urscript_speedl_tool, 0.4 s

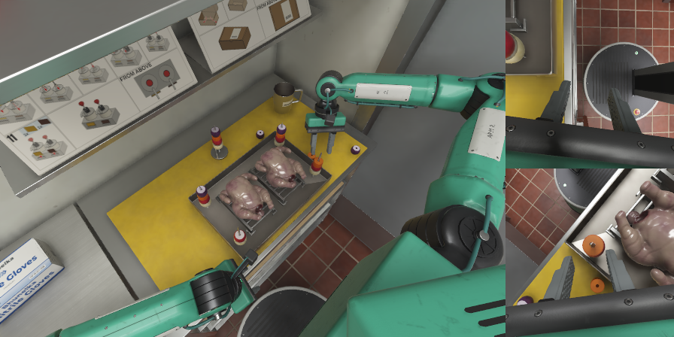R 220 701 495, 2 90 -43, -100 0 -5, 42. L -12 764 111, 36 90 24, 56 0 -83, 49. Base. Camera 856, 0 86 52, 100 0 0

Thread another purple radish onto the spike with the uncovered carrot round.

speedl(in_tool([-0.122, -0.176, 0.006, -0.01, -0.02, 0.00]), a=5) # right
rq_move(132) # right
speedl(in_tool([0.000, 0.000, 0.000, 0.00, 0.00, 0.00]), a=5) # left
rq_move(141) # left
set_base([0.000, 0.000, 0.000])
